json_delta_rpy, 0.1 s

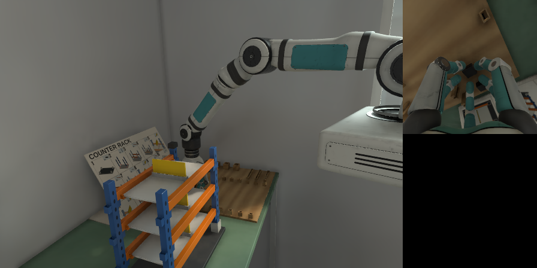R 717 48 861, 0 0 -100, 93 36 0, 38, tips 0 -27 147, 26 -9 147, 16 22 147, -16 22 147, -26 -8 147. Base. Camera -13 699 1368, 69 -67 -26, -71 -71 -5

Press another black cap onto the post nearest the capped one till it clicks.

{"arm": {"position": {"x": 0.1, "y": 0.0, "z": -4.9}}}
